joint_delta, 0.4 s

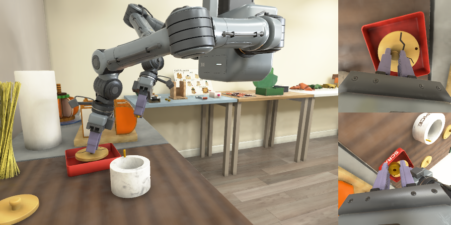R joints 116 10 -118 121 -44 -16 -143, 417 61 159, 36 34 -87, 24 86 44, 27. L joints 86 25 -99 87 -66 -15 -47, 582 99 64, 29 -8 -95, -28 -96 0, 20. Torso joints 459. Base. Camera 570 819 324, -33 -92 -21, -94 34 0

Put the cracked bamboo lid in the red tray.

R500500500500500500500474 L477495488483527486484517 B500500500
